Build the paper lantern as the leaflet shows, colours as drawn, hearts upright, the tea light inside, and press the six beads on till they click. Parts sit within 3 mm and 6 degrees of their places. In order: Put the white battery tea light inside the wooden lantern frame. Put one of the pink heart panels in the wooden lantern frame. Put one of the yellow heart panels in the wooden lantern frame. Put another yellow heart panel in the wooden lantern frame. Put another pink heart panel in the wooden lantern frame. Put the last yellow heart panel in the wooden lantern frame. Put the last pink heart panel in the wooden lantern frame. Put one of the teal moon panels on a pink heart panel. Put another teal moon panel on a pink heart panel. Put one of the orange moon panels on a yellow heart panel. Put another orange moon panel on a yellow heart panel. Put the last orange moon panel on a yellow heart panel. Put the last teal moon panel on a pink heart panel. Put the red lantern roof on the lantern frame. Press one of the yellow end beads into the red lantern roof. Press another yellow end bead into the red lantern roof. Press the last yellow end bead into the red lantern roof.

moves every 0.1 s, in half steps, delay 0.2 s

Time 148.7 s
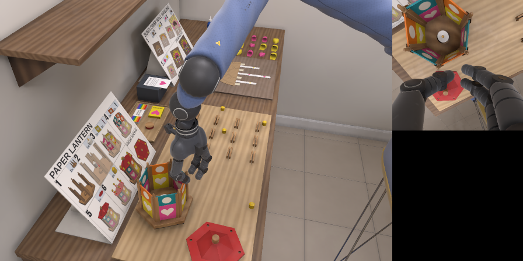C540 R501688414505600506573492568012t500482677i515516678m485517678e553560490

R549564409500498498500e470546434
R542568423
R525560454
R511548479
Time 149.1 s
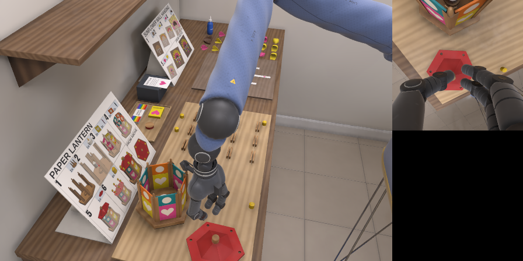C540 R513702394506600507572490569012t500482677i515516678m485517678e547570476

R504526494
hold
hold
hold
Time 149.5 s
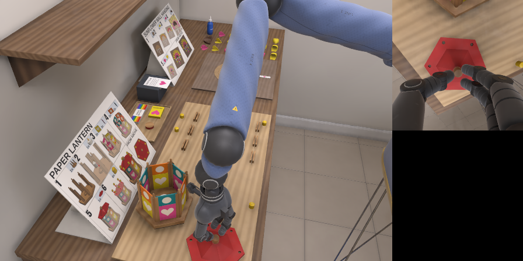C540 R515711389507600507572491569012t500482677i515516678m485517678e545575474

R506512498t500496500i500504500m500504500
R510528493t500491500i500509500m500509500
R508536494500498498500
R504532498
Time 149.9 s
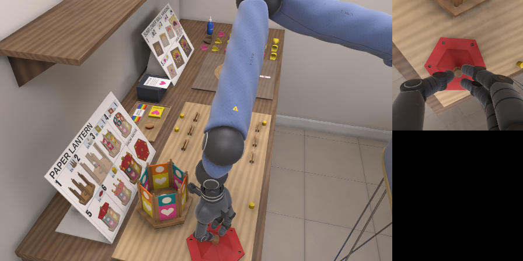C540 R516713389506600507572491569015t500480677i515518678m485518678e544577473

R502518500
hold
R502498498
hold
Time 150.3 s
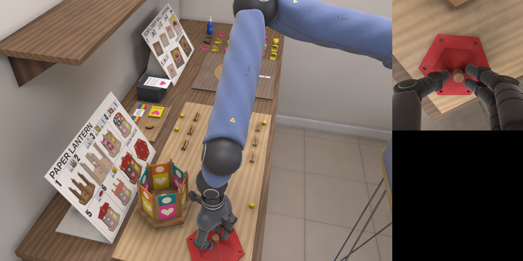C540 R516719389507600507571490570030t500473677i515525678m485525678e544580473

hold
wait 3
R502500498
hold
hold
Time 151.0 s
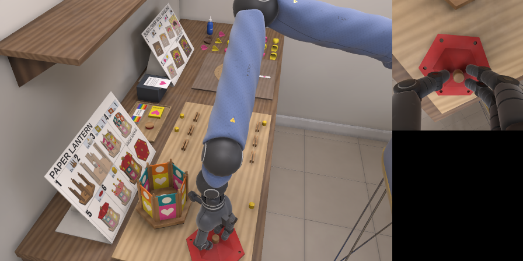C540 R516719389507600506571490570030t500473677i515525678m485525678e544580473

hold
Rt500505500i500494500m500494500
hold
Rt500505500m500494500
Rt500505500i500494500m500494500
Rt500505500i500494500m500494500
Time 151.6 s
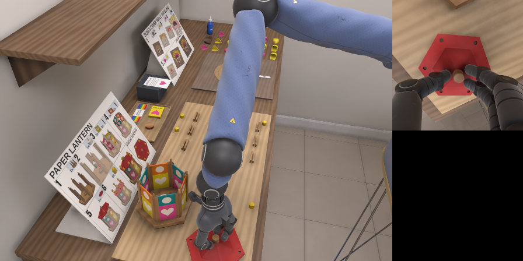C540 R516719389507600507571490570021t500477677i515521678m485521678e544581473

Rt500505500i500494500m500494500
Rt500502500i500494500m500494500
Rt500504498i500496498m500496498
Rt500514494i500489495m500489495
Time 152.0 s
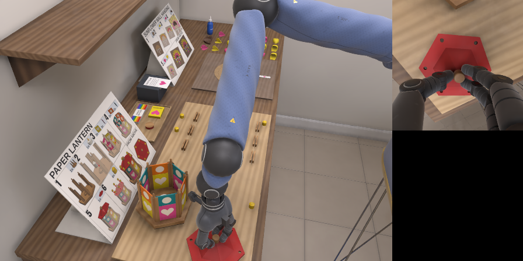C540 R516719389507600507571490570012t500481677i515516679m485515679e544581473

Rt500523489i500483492m500484492
R500486498t500525488i500482492m500482492
R500466498i500482492m500482492
R502438500
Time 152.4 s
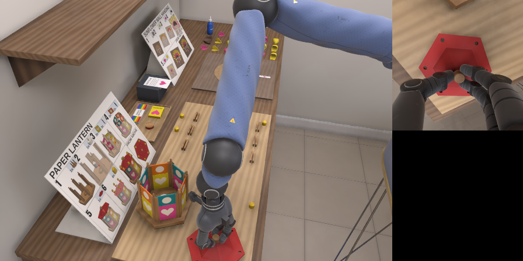C540 R516718389507600506571490570008t500484676i515514678m485513678e544580473

R502410500e517442509
R502390500e523426509
R500380498e527424508
R488382509500496500500e529428510
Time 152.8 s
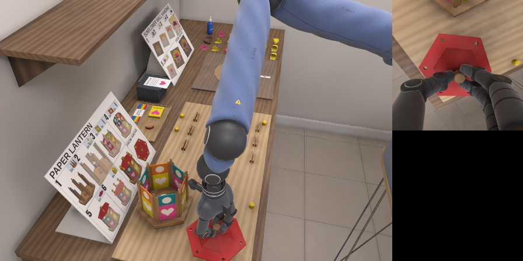C540 R516700389507600506571491570007t500484676i515514678m485513678e547568475

R470396528500488500500e529434514
R447418549500480500500
R430444566502474498500
R419466579502470498500
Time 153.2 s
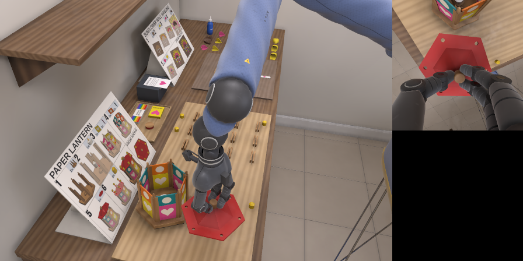C540 R510678395505600506565492576007t500484676i515514678m485513678e554553479

R417482581500468500500
R417488581500468502500
R415488581502468502500e506490498
R424494573502470502500e501494490
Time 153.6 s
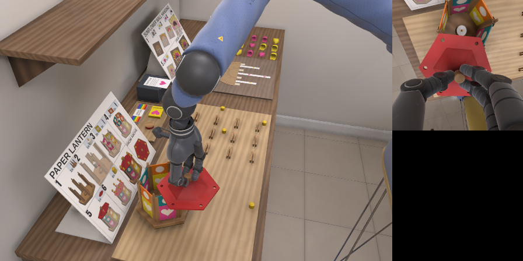C540 R491673413505600507545491589007t500484676i515514678m485513678e557549483

R439504556502476502500
R460516536502484502500
R483528515
R498526502
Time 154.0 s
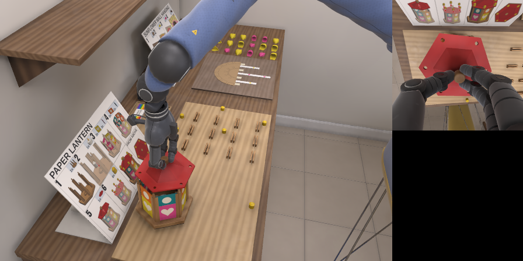C540 R477674426503600509529490595007t500484676i515514678m485513678e557548482

hold
hold
hold
hold
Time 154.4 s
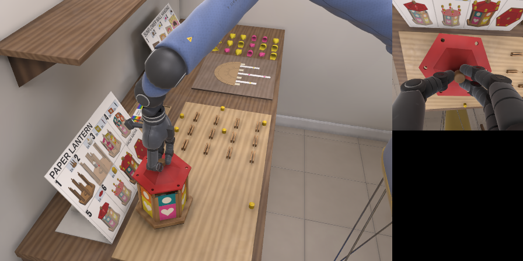C540 R477678427503600509528490595007t500484676i515514678m485513678e556550482

hold
R502504496500496500500
R500510494500494498500
R500510494
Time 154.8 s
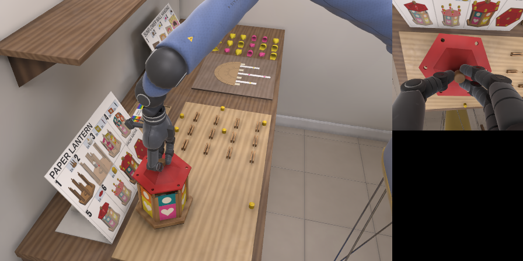C540 R477678426503600509527490596007t500484676i515514678m485513678e556550482

R502508494
R502506496
R502508498
R502510498
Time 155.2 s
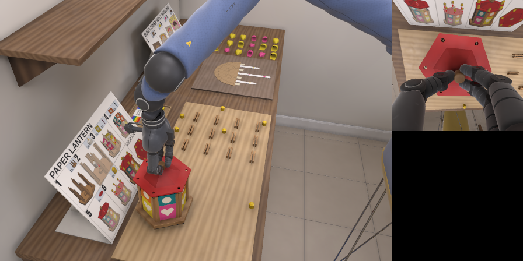C540 R476681426503599510526490596007t500484676i515514678m485513678e555552481

R502512498
R502510498
R502508498
R502504498
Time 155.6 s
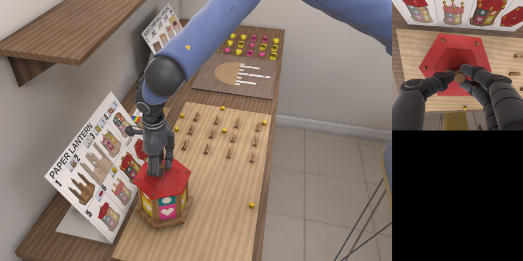C540 R476684426503599509526490596007t500484676i515514678m485513678e554554481

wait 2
Rt500512495i500491496m500491496
Rt500499500i500499500m500499500
Rt500498500i500501500m500501500
Rt500497500i500503500m500503500
Rt500497500i500504500m500504500
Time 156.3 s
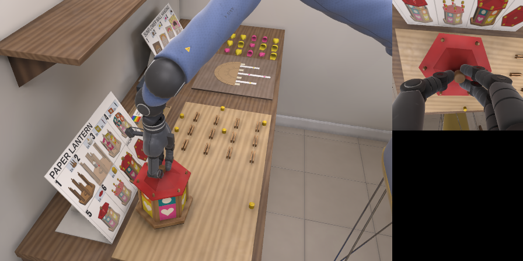C540 R476684426503600509526490596010t500482676i515514678m485514678e554554482

Rt500494500i500508500m500509500
Rt500494500i500509500m500509500
Rt500497500i500506500
Rm500502500
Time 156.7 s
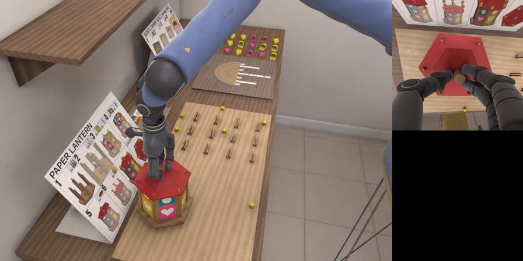C540 R476685426503599509526490596023t500476676i515521678m485522678e554554482

hold
R502484498i500499500
R502462498
R510446497t500499500
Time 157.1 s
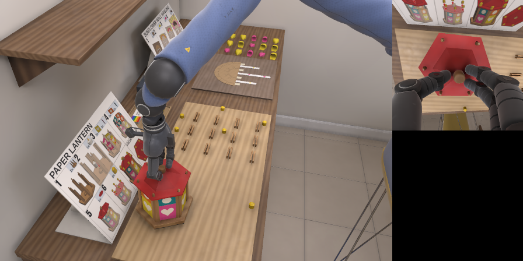C540 R476684426503599509526490596026t500476676i515524678m485524678e554554482

R524442497
R550466497
R584506497500500500500
R608540498498498500500e514506561
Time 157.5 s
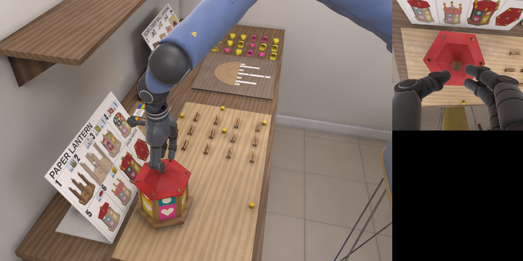C540 R482674426503600509526490596026t500475676i515523678m485524678e558546485

R616554499e512514561
R622558497498500500500e507522558
R622560495498500500500e503528550
R622562497e501530546
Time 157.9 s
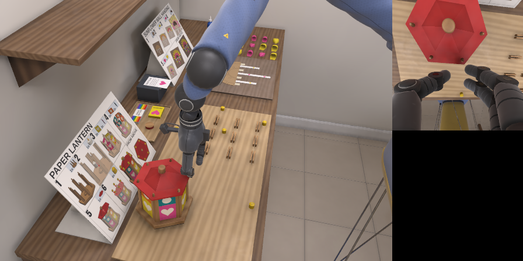C540 R506685426502600508525491596026t500475676i515523678m485524678e561548498

R622562497498498498500e498534542
R618560497498498498500e496536534
R614562497e492542527
R598564496498500498500e487546517
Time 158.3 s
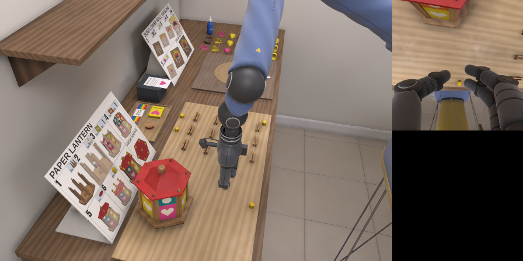C540 R532699426501600507524493597026t500475676i515523678m485524678e561554506

R574570496e479556509
R544568497e478552503
R520558497
R506540498500500500500
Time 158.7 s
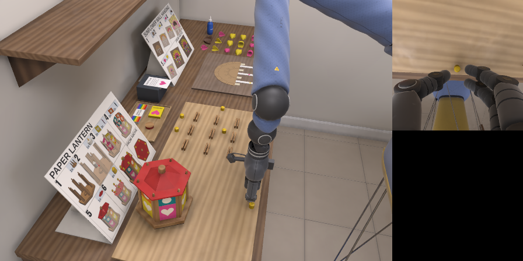C540 R548714426502600506524494597026t500475676i515523678m485524678e557564507

hold
hold
R502496498
hold
